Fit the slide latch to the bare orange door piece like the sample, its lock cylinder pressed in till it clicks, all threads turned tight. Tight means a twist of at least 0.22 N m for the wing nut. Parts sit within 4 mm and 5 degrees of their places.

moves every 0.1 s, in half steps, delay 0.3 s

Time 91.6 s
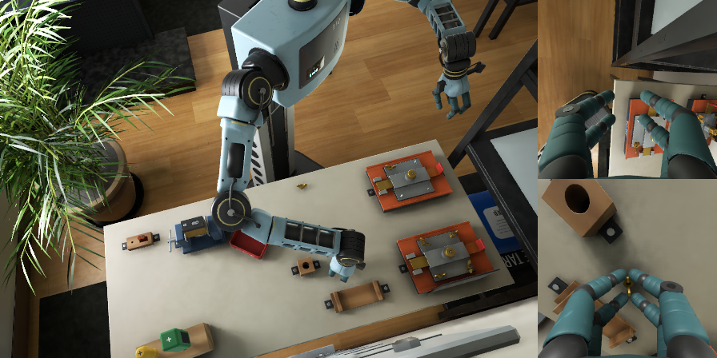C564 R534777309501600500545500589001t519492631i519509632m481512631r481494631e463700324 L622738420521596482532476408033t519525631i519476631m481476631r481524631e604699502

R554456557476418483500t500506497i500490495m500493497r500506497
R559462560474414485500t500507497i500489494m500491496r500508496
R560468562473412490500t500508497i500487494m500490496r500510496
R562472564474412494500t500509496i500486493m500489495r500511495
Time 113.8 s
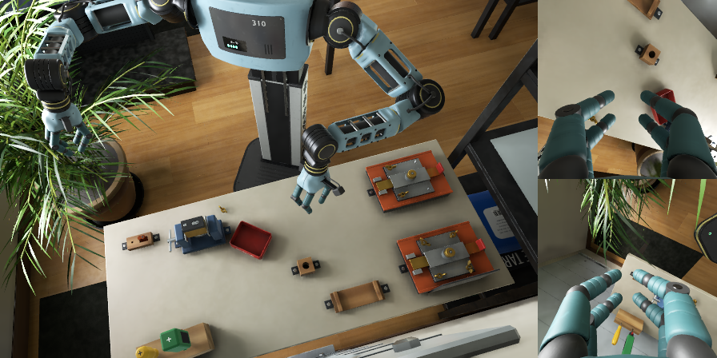C564 R354702376480594474576532557014t519485631i519515631m481515631r481485631e353675461 L512739346492596473428476434033t519525631i519476631m481476631r481524631e583697397

L477500507501484506500t500495500i500505500m500505500r500495500
L451504511501466512500
L414510518503442520500t500495500m500505500r500495500
L384514523504422528500t500495500i500505500m500505500r500495500
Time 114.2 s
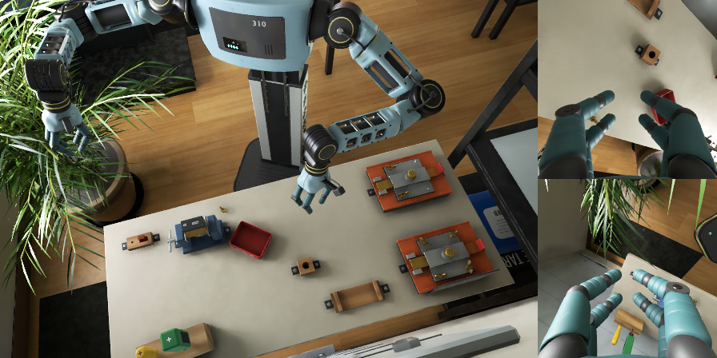C564 R354701376480594474576532557014t519485631i519515631m481515631r481485631e353675461 L512739346492596473428476434033t519524631i519476631m481476631r481524631e583697397

L361522528508408533500t500495500i500504500m500505500r500495500e384574469
L348530533510400537500t500498500i500502500m500502500r500499500e381556464
L346538534515398538500t500496498i500505498m500506498r500494498e382538461
L346546534519398537500t500499500i500502500m500501500r500499500e383526465
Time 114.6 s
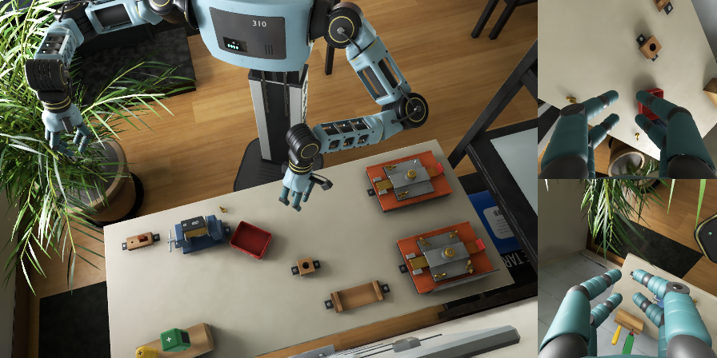C564 R354701376480594474576532557014t519485631i519515631m481515631r481485631e353675461 L499740349491596473454471416020t519518631i519481631m481482631r481518631e574705394

L347554531526398531500t500496499i500505499m500506498r500494498e374518470
L351562528532400523500t500493498i500510497m500510496r500490496e362508472
L354572527539400509500t500501501i500499501m500499501r500501501e342496475
L360578524542404496500e327492491
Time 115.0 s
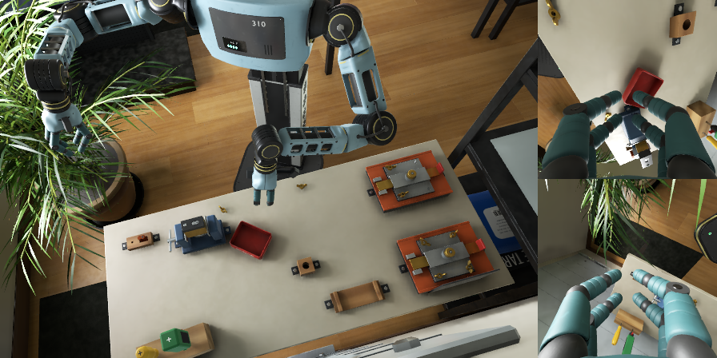C564 R354702376480594474576532557014t519485631i519515631m481515631r481485631e353675461 L475747353487596474510475404013t519514630i519485630m481486630r481514630e556713388

L378584522540416489500i500495502
L404586520534432486500t500502500m500497501r500503501
L440576516522456491500
L472560511511476495500
